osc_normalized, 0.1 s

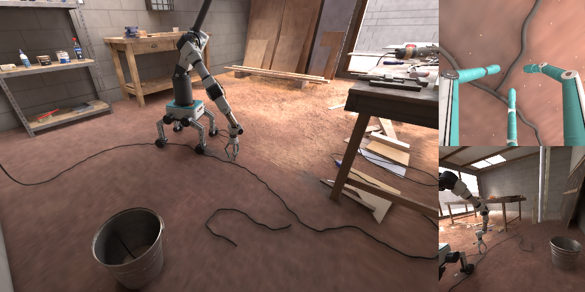R 511 -190 21, -1 0 -100, 100 1 -1, 50, tips 0 -32 199, 27 16 199, -28 16 199. Base. Camera 871 -1582 1009, -28 81 -52, 95 31 -3

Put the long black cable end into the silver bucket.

[0.000, -0.002, -0.023, 0.000, 0.000, 0.000, 0.42, 0.000, 0.000, 0.000, 0.000, 0.000, 0.000, 0.000, 0.000, 0.000, 0.000, 0.000, 0.000]
